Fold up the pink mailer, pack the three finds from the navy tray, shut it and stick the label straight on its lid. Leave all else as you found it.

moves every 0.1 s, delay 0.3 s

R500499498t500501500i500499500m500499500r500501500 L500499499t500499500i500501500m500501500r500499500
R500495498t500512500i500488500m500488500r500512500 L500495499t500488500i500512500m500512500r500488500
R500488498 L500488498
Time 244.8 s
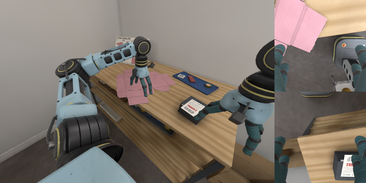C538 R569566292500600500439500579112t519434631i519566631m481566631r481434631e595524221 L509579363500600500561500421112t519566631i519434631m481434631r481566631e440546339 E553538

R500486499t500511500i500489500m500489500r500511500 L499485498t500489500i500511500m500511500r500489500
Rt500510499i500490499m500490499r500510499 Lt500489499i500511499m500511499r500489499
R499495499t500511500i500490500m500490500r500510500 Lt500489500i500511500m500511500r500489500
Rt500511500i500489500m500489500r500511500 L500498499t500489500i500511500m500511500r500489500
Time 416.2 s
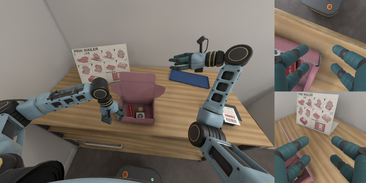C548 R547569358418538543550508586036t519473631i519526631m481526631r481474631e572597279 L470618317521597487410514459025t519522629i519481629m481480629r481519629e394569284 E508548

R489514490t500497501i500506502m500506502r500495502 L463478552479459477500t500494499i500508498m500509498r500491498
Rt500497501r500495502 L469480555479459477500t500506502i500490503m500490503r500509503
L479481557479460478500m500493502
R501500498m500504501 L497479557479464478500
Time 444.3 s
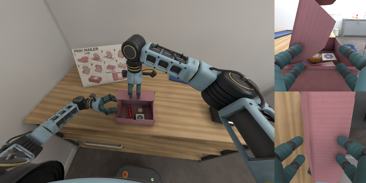C548 R502591334500600506494506400055t519464631i519536632m481536631r481464631e570550296 L471623335600499494494500400059t519538631i519462631m481462631r481538631e402598267 E508548

R500520485514500499500
R500521487515500499500
R500522489515500499500
R500522490516500499500
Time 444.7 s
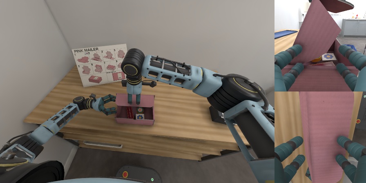C548 R502597329501598521494521402055t519464631i519536631m481536631r481464631e574553296 L471623335600499494494500400059t519538631i519462631m481462631r481538631e402598267 E508548

R500523491517500499500 L501502499
R501523492519500499500 Lr500501499
R501524493520500499500i500501501
R501524494518500499500
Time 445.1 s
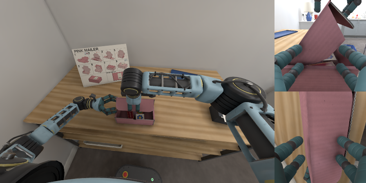C548 R502604326502592538494538408055t519464631i519536631m481536631r481464631e576555296 L471623335600499494494500400059t519538631i519462631m481462631r481538631e402598267 E508548

R500521497506500500500
R500518499493500501500 Lr500501500
R500515502482500501500m500500499
R501515502479500501500 L501502499500501501500
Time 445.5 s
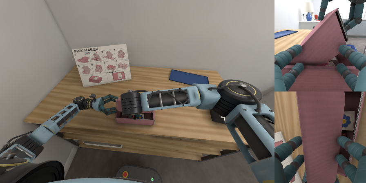C548 R502612325503584554494554416056t519464631i519537631m481536631r481464631e576558296 L471623335600499494494500400059t519538631i519462631m481462631r481538630e402598267 E508548

R501515499486500501500i500499500 Lm500501499
R500514496494500501500m500498500r500502500e501505499 Lr500501501
R501511495t500506499i500491499m500491500r500509499e499501500
Ri500490499m500490500r500510499
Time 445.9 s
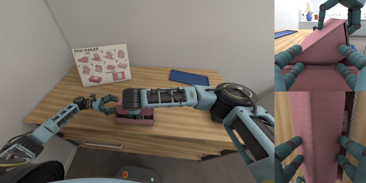C548 R502617325503592538494538408059t519463631i519538632m481538631r481462631e576560295 L471623335600500494494500400059t519538631i519462631m481462631r481538631e402598268 E508548

R501503498r500509499 Lm500501500
hold
Ri500495499m500495499
Ri500497499m500496499r500506499 Lm500500501
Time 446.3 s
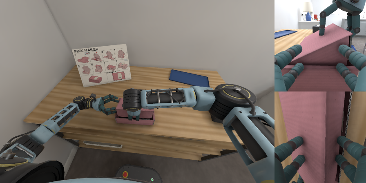C548 R502619324502593538494538408052t519465630i519534631m481533631r481465631e576560295 L472623335600499493493500400059t519538631i519462631m481462630r481538631e403598268 E508548

R501500497497500500500t500501501i500500499m500499500r500503500
R500500495490500501500i500502500m500501500r500502500
R500502492484500501500t500500501r500501500
R500504491480500502500t500501500i500502501m500501500r500501500
R500508490482500502500i500501500r500501500
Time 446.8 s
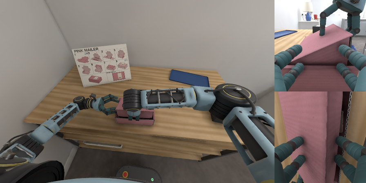C548 R502619323502594535494535406054t519464631i519534631m481534631r481464631e576561295 L471623335600500494494500400059t519538631i519462631m481462631r481538631e402598267 E508548

R500511489488500501500r500501500
R500513489t500503500i500498500m500498500r500504500
R500513490t500504500i500496500m500497500r500505500
R501512492499500500500 Lr500501499
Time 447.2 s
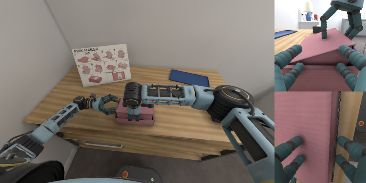C548 R501622320501599516493516401056t519463631i519536631m481535631r481463631e576563295 L471623335600500494494500400059t519538631i519462631m481462631r481538631e402598267 E508548

R501511493i500498500m500499500
R501509494t500501500m500501500r500501500 Lr500501499
Ri500501500
hold
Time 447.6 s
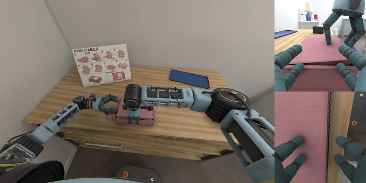C548 R501625318501599514493514401051t519465631i519533631m481532631r481466631e576565294 L471623335600500494494500400059t519538631i519462631m481462631r481538631e402598267 E508548

Rt500500499i500502500m500502500r500499500
hold
hold
R504485500501500501500t500509499i500488498m500488498r500512498 L501490499t500495500i500505501m500505500r500495501
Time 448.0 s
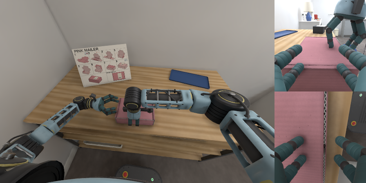C548 R501627316501599514493514401052t519465631i519534631m481534631r481466631e576566294 L471623335600500494494500400059t519538631i519462631m481462631r481538631e402598267 E508548

R511472501504500503500t500518497i500474494m500474494r500526494 L502480500500500503500i500505500
R532466504509502506500t500518496i500474493m500474493r500526493 L506473503501501513500t500495500i500505500
R554472506513503508500t500517496i500477492m500476492r500524492 L512475506501501526500t500495500i500505500m500505500r500495500
R572485508513504507500t500498502i500503502m500503502r500498502 L520481509501501536500t500495500i500505500m500505500r500495500
R580496510512505505500t500494504i500513506m500513506r500488506 L526487512502501542500t500495500i500505500m500505500r500495500
